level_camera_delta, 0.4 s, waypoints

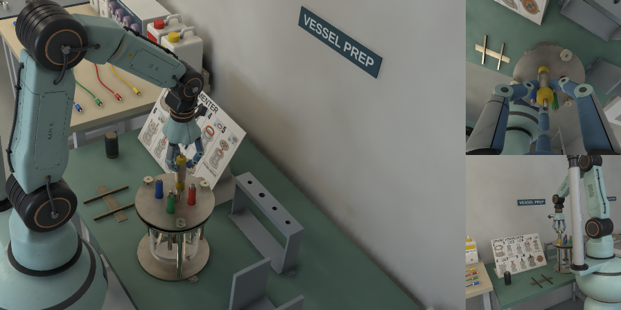R -57 947 1074, 0 100 0, 48 0 -88, 22, tips 0 -16 146, 17 10 146, -17 11 146. Base. Camera 2036, 5 65 76, 100 -8 0

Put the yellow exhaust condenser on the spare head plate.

R500499499500501500510t500493500i505503500m494503500 B500500500
